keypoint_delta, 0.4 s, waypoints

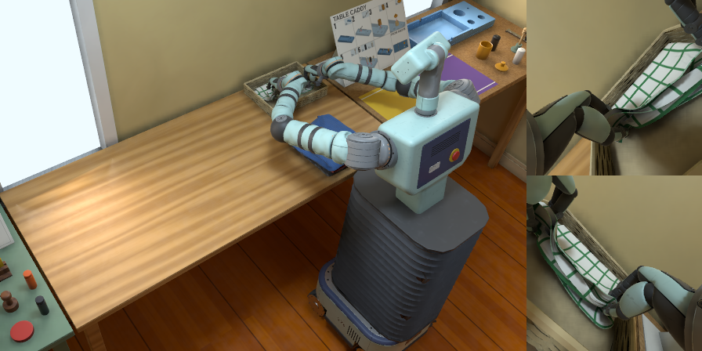R 261 1443 1878, -13 98 18, -58 -22 78, 1, tips 8 27 105, 17 39 104, 4 43 106. L 121 1447 1793, -13 98 17, 58 22 -78, 2, tips 16 -26 105, 18 -41 105, 4 -41 105. Base. Camera 1491, 4 73 68, 100 -6 0

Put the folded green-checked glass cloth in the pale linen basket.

R501511498503500499508503492t506522493i499491496m500492496 L500509498503501498508504491t499482494i499510496m500504497 B500500500
